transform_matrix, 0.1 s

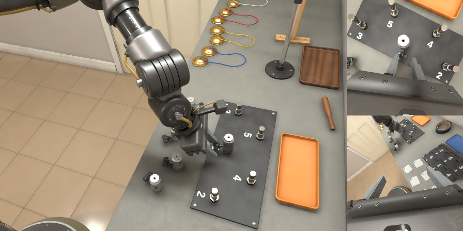R 516 7 259, 1 77 -64, 97 -17 -19, 110. L 563 528 46, 36 27 -89, 40 -91 -11, 32. Camera 718 159 658, -37 52 -77, 87 49 -9
right matrix: 0.254 0.967 0.009 0.516 0.617 -0.169 0.769 0.007 0.745 -0.189 -0.640 0.259; gripper: 0.110
left matrix: 0.841 0.404 0.360 0.563 0.321 -0.908 0.269 0.528 0.435 -0.111 -0.893 0.046; gripper: 0.032

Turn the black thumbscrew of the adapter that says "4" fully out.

right matrix: 0.254 0.967 0.009 0.517 0.617 -0.169 0.768 0.008 0.745 -0.190 -0.640 0.259
left matrix: 0.850 0.401 0.341 0.560 0.306 -0.904 0.298 0.533 0.428 -0.149 -0.892 0.037
